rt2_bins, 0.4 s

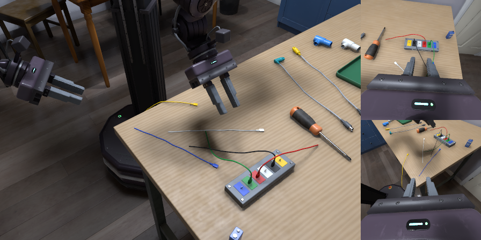R 499 83 159, -26 77 -58, 95 32 0, 28. L 451 450 142, 47 54 -69, 75 -66 1, 31. Camera 951 473 605, -67 -19 -72, -23 97 -4

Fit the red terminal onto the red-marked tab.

0 128 128 128 128 128 128 191 127 127 129 128 128 128 184
